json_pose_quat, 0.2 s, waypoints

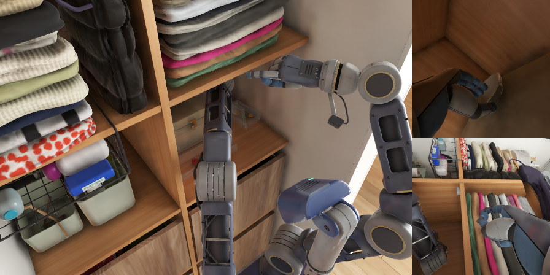R 369 -144 405, 83 5 -55, 34 74 58, 0, tips 28 65 79, 24 92 102, 4 34 53, -8 32 49. L 749 -66 168, 42 31 -85, -64 -57 -52, 26, tips 12 -19 104, 18 -58 105, 3 -57 105, -11 -58 102. Camera -35 292 804, 60 -39 -70, -58 -81 -5
{"right": {"position": [0.369, -0.144, 0.405], "rotation": [0.434, 0.305, 0.826, 0.191], "gripper": 0.000, "thumb": [0.028, 0.065, 0.079], "index": [0.024, 0.092, 0.102], "middle": [0.004, 0.034, 0.053], "ring": [-0.008, 0.032, 0.049]}, "left": {"position": [0.749, -0.066, 0.168], "rotation": [0.237, -0.876, 0.400, -0.131], "gripper": 0.026, "thumb": [0.012, -0.019, 0.104], "index": [0.018, -0.058, 0.105], "middle": [0.003, -0.057, 0.105], "ring": [-0.011, -0.058, 0.102]}}

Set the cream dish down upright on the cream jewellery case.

{"right": {"position": [0.369, -0.145, 0.405], "thumb": [0.028, 0.066, 0.080], "index": [0.024, 0.093, 0.102]}, "left": {"position": [0.740, -0.073, 0.184], "rotation": [0.233, -0.877, 0.400, -0.130], "gripper": 0.032, "thumb": [0.012, -0.015, 0.104], "index": [0.018, -0.064, 0.105], "middle": [0.003, -0.064, 0.105], "ring": [-0.011, -0.065, 0.103]}}
